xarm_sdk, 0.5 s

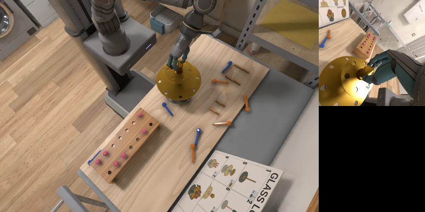R 472 -5 236, 0 0 -100, -16 -99 0, 26, tips 13 20 105, 21 58 105, 5 59 105. Base. Camera 708 -325 804, -30 24 -92, 76 64 -8
arm.set_servo_cartesian([472.4, -5.3, 235.9, 179.9, 0.1, -9.2])
arm.set_gripper_position(274)
arm.move_thumb(13.3, 20.2, 104.8)
arm.move_index(20.7, 58.5, 105.4)
arm.move_middle(5.2, 59.2, 105.5)
base.move(0.0, 0.0, 0.0)

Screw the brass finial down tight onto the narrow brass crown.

arm.set_servo_cartesian([470.4, -5.3, 235.7, 180.4, 0.4, 38.7])
arm.set_gripper_position(367)
arm.move_thumb(13.5, 15.2, 104.9)
arm.move_index(20.9, 64.3, 105.3)
arm.move_middle(5.1, 64.4, 105.6)
base.move(-0.1, 0.2, 0.0)
